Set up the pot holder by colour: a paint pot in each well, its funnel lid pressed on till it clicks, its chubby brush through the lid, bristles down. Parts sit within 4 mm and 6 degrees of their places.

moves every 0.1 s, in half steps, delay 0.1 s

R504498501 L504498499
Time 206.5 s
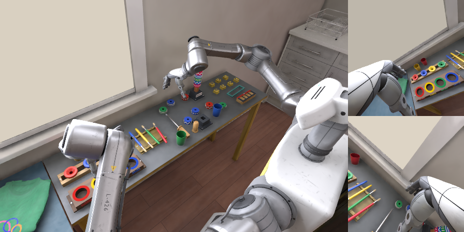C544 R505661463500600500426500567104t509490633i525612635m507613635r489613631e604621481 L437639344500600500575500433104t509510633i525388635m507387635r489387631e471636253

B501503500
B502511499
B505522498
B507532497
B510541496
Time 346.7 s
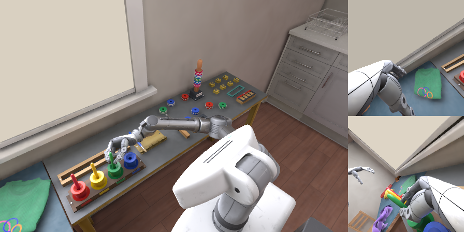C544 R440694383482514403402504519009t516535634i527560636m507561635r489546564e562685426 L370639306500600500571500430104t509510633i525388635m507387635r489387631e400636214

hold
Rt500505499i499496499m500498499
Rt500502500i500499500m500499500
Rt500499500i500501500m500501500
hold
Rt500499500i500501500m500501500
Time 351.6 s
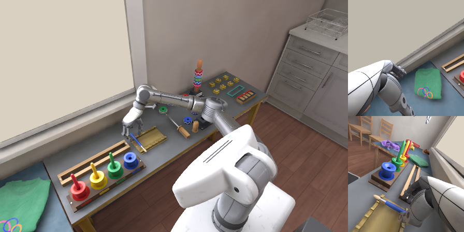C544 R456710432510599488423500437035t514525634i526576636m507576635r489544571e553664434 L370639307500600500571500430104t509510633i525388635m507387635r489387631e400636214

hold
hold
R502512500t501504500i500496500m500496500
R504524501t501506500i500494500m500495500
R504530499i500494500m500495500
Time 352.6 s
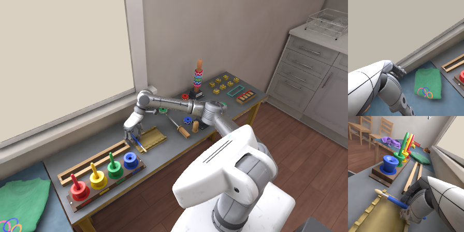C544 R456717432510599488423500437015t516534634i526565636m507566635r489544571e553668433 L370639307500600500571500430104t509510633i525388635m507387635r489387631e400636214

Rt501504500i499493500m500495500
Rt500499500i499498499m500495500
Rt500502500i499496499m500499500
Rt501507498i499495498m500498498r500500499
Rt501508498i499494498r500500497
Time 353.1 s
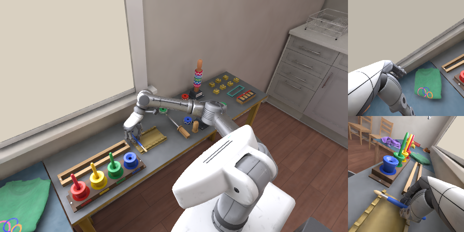C544 R456717432510599488423500437010t516535635i526561636m507562636r489544571e553668433 L370639306500600500571500430104t509510633i525388635m507387635r489387631e400636214

R502496500t501507498
R502486498t500506498r500500497
R502470498r500500497
R502444498r500500497
R504422499502498502500
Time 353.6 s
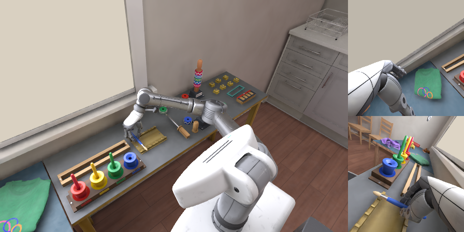C544 R456712432510599488422500437009t516535634i526560636m507562635r490544566e553667433 L370639307500600500571500430104t509510633i525388635m507387635r489387631e400636214

R509424496503496507500i499496499r500501498
R513434489506494512500
R521456478508490518500
R527472471512488527500
R531478470513486532500e567508501
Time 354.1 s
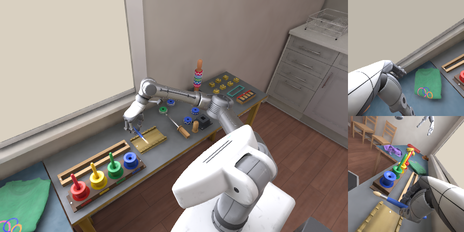C544 R459696429498600495427495432009t516535634i526561636m507562635r489545564e559661436 L370639307501600500571500430104t509510633i525388635m507387635r489387631e400636214

R531480470513484532500
R529480470514484530500
R529482470514486530500
R527482469513486532500
R523482470513484532500
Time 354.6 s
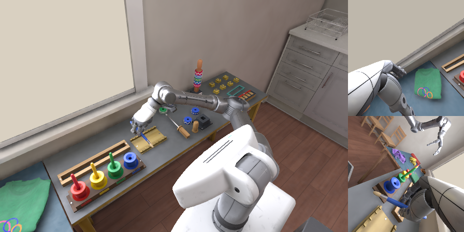C544 R465690421469595507440486421009t516535634i526561636m507562635r489545564e577663435 L370639307501600500571500430104t509510633i525388635m507387635r489387631e400636214

R521482472513484532500
R517482471513486532500
R513482470514486530500
R507482469514484530500
R503484470513484532500
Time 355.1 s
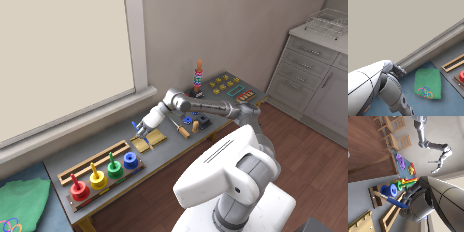C544 R468685413441580513457482412009t516535634i526561636m507562635r489545564e590668431 L370639307500600500571500430104t509510633i525388635m507387635r489387631e400636214

R500484471513486532500
R498484473515486532500t500507499
R494484472515486532500t500507499
R488484471516484530500t500507499m500499500
R484482470514484530500t500507498
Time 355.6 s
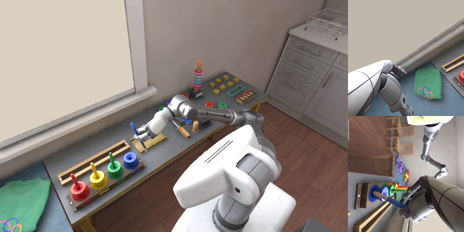C544 R466679405418556513475485404009t516536635i526561636m507562635r489545564e595676427 L370639307500600500571500430104t509510633i525388635m507387635r489387631e400636214

R484484472513486532500
R484484472515486532500t500507498m500498499
R484484472515486532500t500507498
R481486473514486530500t500507498
R484492478513488525500t500507498
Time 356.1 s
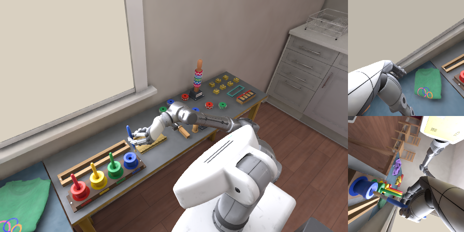C544 R460674397404529506492494401009t516536635i526561636m507562635r489545564e592686423 L370639307500600500571500430104t509510633i525388635m507387635r489387631e399636214

R488502481510490521500t500507498
R494514488505494513500t500507498
R499522496t500507498
R502514498502498502500t500507498
R502504498t500507498
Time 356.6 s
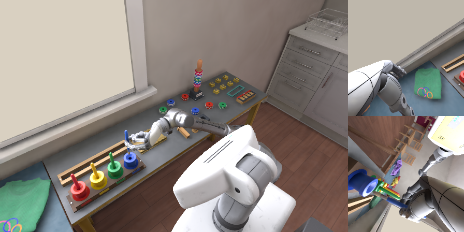C544 R457676394401515501499500400009t516536634i526561636m507562635r489545564e589694419 L370639307500600500571500430104t509510633i525388635m507387635r489387631e400636214

Rt500507498
Rt500507498
R502500500498500498500t500507498
R502506498497500495500t500507498
R502512498493500494500t500507498
R500518498493500496500t500507498
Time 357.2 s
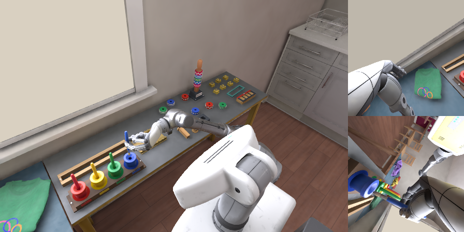C544 R457677394401517501499499400009t516536634i526561636m507562635r489545564e589694418 L370639307500600500571500430104t509510633i525388635m507387635r489387631e400636214

R500526498495500497500t500507498
R502532498t500507498
R502534498t500507498
R502534498t500507498
R502534498t500507498
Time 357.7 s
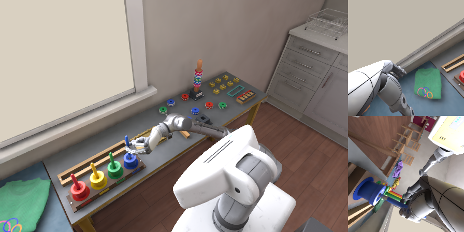C544 R457685394402519500499495400009t516536634i526561636m507562635r489545564e589698415 L370639307500600500571500430104t509510633i525388635m507387635r489387631e400636214

R502536500t500507498
R502534500t500507498e502510490
R502530498t500507498e501506494
R502524498t500507498
R502512500t500507498
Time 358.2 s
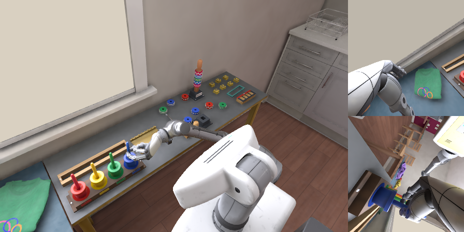C544 R457695393402519500499495400009t516536634i526561636m507562635r489545564e591701412 L370639307500600500571500430104t509510633i525388635m507387635r489387631e400636214

Rt500507498
Rt500507498
Rt500507498
Rt500505499i500497499
Rt500502500i500499500m500499500
Rt500499500i500501500m500501500
hold
Ri500501500m500501500
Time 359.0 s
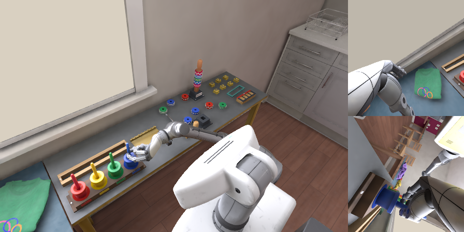C544 R457697394402519500499495400011t516535635i526561637m507562635r489545564e591702412 L370639307500600500571500430104t509510633i525388635m507387635r489387631e399636214

Rt500499500i500501500m500502500
Rt500497500i500503500m500503500
R502498498t499494500i499508500m500507500r500499502
Rt499494500i499510499m500507500r500499505
Rt500497500i500507499r500499505
Rr500500504
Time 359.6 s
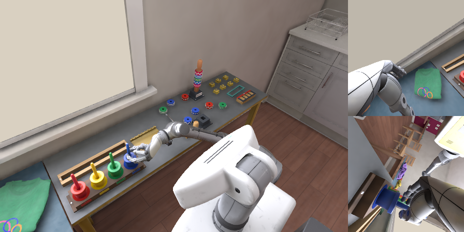C544 R457697393402519500499495400024t515529635i525569636m507570635r490544566e591702411 L370639307500600500571500430104t509510633i525388635m507387635r489387631e399636214

Rt500501500m500501500r500500503
hold
hold
R515494499t500497500i500503500m500503500
R529488500t499494500i500506500m500507500
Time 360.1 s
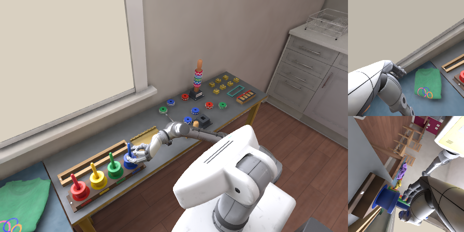C544 R457697393402519500499495400027t515529635i526573635m507572635r490543571e591702411 L370639307500600500571500430104t509510633i525388635m507387635r489387631e399636214

R543480499t499491500i500509500m500510500
R548468498t498490499i500510500m500511500
R537446500t498490499i500510500m500510500
R522422501
R515410499
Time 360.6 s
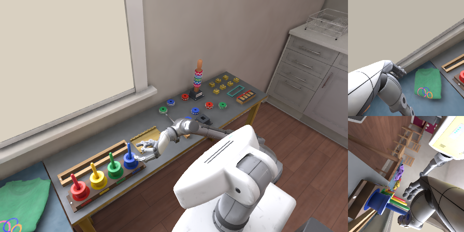C544 R467689394402520500499495400052t513517634i526585635m507586635r490543571e600697412 L370639307500600500571500430104t509510633i525388635m507387635r489387631e400636214

R513412499e499454533
R511434498
R508460500
R504480499
hold
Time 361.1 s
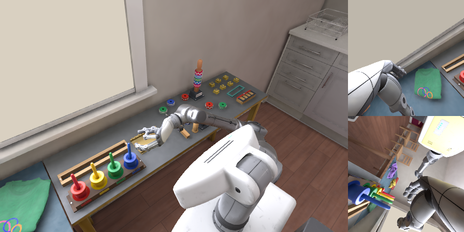C544 R470670394402520500499495400059t513514634i526588635m507589635r490543571e600687419 L370639307500600500571500430104t509510633i525388635m507387635r489387631e399636214

hold
hold
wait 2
R504500501
hold
hold
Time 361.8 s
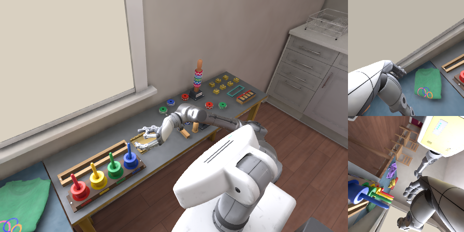C544 R470669394402519500499495400059t513514634i526588635m507589635r490543571e600687419 L370639307500600500571500430104t509510633i525388635m507387635r489387631e400636214

hold
hold
hold
hold
hold
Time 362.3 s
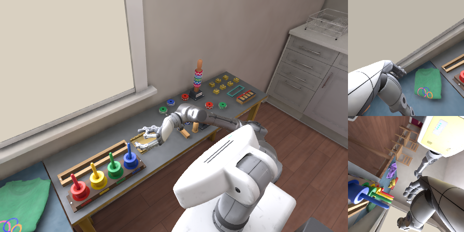C544 R470669394402519500499495400059t513514634i526588635m507589635r490543571e600687419 L370639307500600500571500430104t509510633i525388635m507387635r489387631e400636214

hold
hold
hold
hold
hold
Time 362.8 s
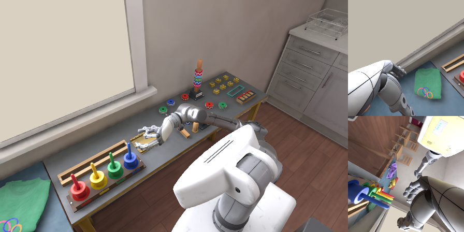C544 R470669394402519500499495400059t513514634i526588635m507589635r490543571e600687419 L370639307500600500571500430104t509510633i525388635m507387635r489387631e400636214

done
